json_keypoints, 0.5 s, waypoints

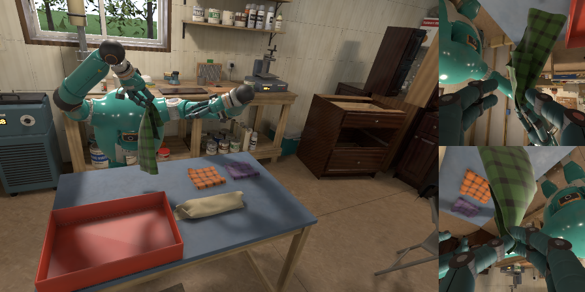R 465 21 384, -38 45 -81, -72 -69 -5, 0, tips 0 -5 142, 12 6 145, -12 6 145. L 505 183 345, -40 -79 -46, 89 -45 -1, 36, tips 0 27 145, 12 -26 147, -12 -26 146. Base. Camera 1376 -113 689, -79 40 -46, 40 91 11
{"right": {"points": [510.7, -33.3, 480.4, 472.5, 28.1, 384.0, 458.1, 14.2, 383.0], "thumb": [0.0, -5.2, 142.3], "index": [11.5, 6.2, 144.9], "middle": [-11.5, 6.4, 145.0]}, "left": {"points": [553.1, 277.4, 400.1, 529.5, 170.2, 344.3, 479.9, 195.3, 344.8], "thumb": [0.0, 26.7, 145.3], "index": [11.5, -25.9, 146.7], "middle": [-11.5, -26.2, 146.3]}, "base": [0.0, 0.0, 0.000]}

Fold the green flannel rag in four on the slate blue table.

{"right": {"points": [510.7, -33.3, 480.4, 472.5, 28.1, 384.1, 458.1, 14.2, 383.1], "thumb": [0.0, 10.5, 133.3], "index": [11.5, -7.2, 138.3], "middle": [-11.5, -7.1, 138.7]}, "left": {"points": [552.9, 277.5, 400.3, 529.6, 170.1, 344.5, 479.4, 195.4, 344.9], "thumb": [0.0, 26.9, 145.2], "middle": [-11.5, -25.8, 146.5]}}
